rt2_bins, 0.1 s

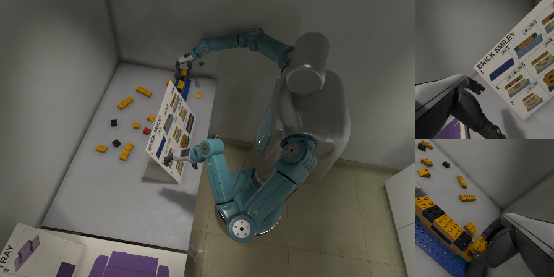R 596 -465 94, 1 0 -100, 100 3 1, 27, tips 15 25 125, 20 67 125, 5 67 125. L 463 233 243, -1 0 -100, -100 0 1, 96, tips 15 12 123, 21 -106 124, 4 -106 125. Base. Camera 384 744 1232, 0 -56 -83, -98 -16 11

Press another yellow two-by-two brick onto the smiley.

0 128 128 128 128 128 128 224 128 128 128 128 128 128 128 128 128 128 128 128 128 128 128 0 128 128 128 128 128 128 128 128 128 128 128 128
